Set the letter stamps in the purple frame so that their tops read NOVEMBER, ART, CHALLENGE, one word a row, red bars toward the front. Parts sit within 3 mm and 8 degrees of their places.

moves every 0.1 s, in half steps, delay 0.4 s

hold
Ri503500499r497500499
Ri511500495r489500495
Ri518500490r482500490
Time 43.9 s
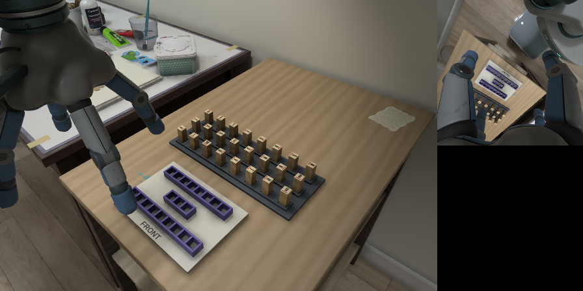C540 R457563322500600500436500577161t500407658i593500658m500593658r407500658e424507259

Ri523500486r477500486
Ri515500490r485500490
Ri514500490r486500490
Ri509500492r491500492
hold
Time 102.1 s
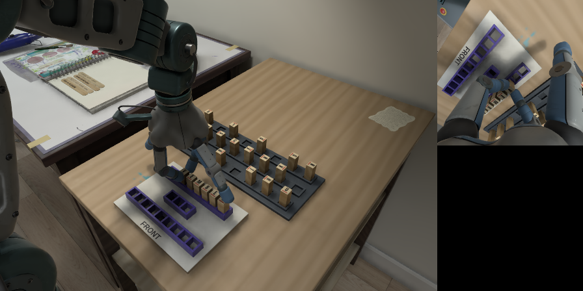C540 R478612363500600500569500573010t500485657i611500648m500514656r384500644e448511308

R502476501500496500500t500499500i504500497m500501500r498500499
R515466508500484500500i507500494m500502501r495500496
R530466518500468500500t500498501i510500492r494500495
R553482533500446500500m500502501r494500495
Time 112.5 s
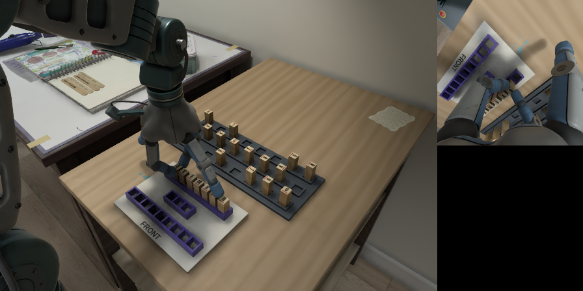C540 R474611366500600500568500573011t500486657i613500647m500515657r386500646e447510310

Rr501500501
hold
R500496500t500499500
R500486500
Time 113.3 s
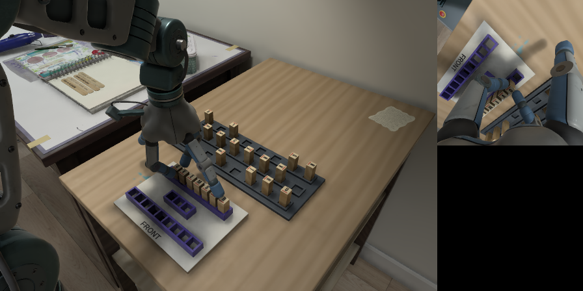C540 R474611366500600500568500573018t500482657i614500647m500519657r385500645e447510310

R610494498500574500500i505500495r495500496
R622500497500582500500
R624500496500582500500r498500498
R624500496499582498500
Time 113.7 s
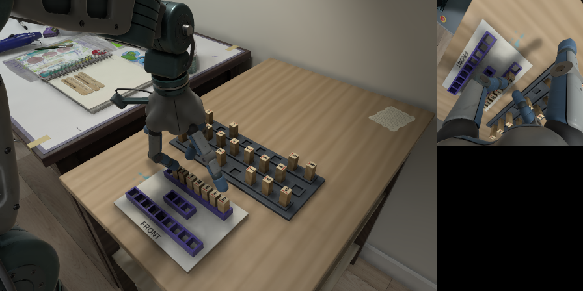C540 R479605366500600500576500565020t500480657i618500643m500519657r382500643e447510308

R624502496499582498500i501500499
R622502499501582498500
R616500498501580498500
R599500499501568498500
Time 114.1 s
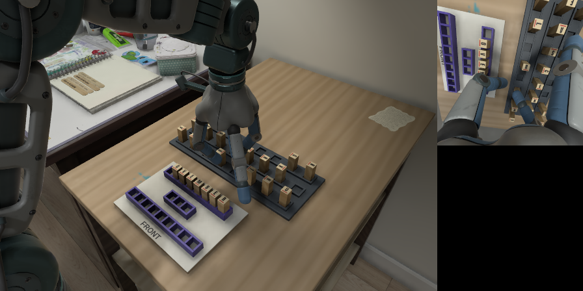C540 R503604366499600500599501514021t500480657i623500639m500520658r377500639e458515315

R577502499499552498500
R550508500499532498500
R528512503501518498500
R511508501
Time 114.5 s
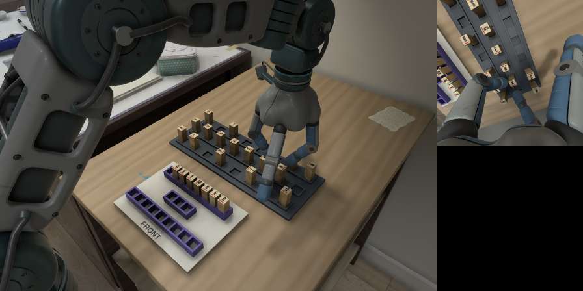C540 R529604365499600500589501455021t500480657i624500639m500520658r376500638e473524323

hold
hold
R507510509
R512522513
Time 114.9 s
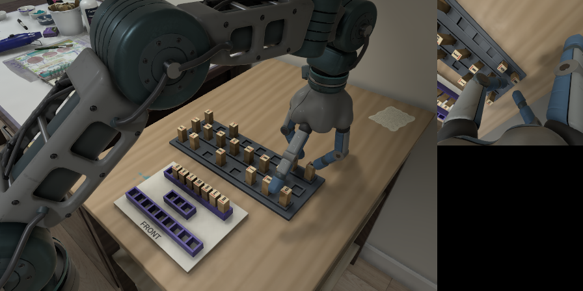C540 R541606364499600500573501432021t500480657i624500638m500520658r376500638e480533326

R510530512
R504524505e509514502
R502512499e505508496
Re501502496
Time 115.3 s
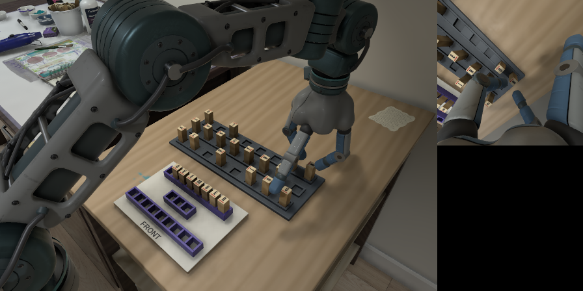C540 R542607365500600500573500432021t500480657i624500638m500520658r376500638e481533327

R500500500
hold
Rt500504501m500495500
hold
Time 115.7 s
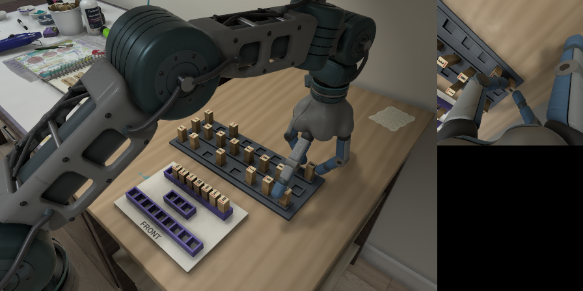C540 R543612366500600500573500432021t500480657i624500638m500520658r376500638e483537328

Rt500504500m500494500
Rt500506500m500494500
Rt500504498m500495497
Rt500507496i498500502m500490494r505500504
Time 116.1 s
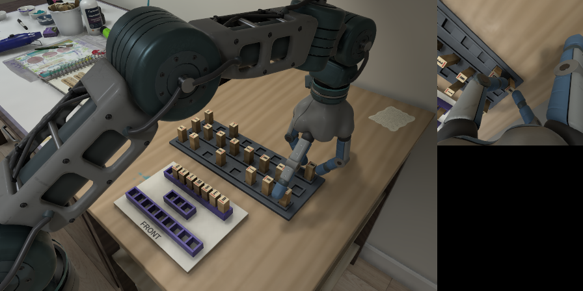C540 R543612366500600500573500432017t500482658i624500638m500518658r376500638e483537328

Rt500509494i494500505m500484490r507500506
Ri493500506m500484491
R500498500t500509495i493500506r507500505
R500492500i493500505r507500505
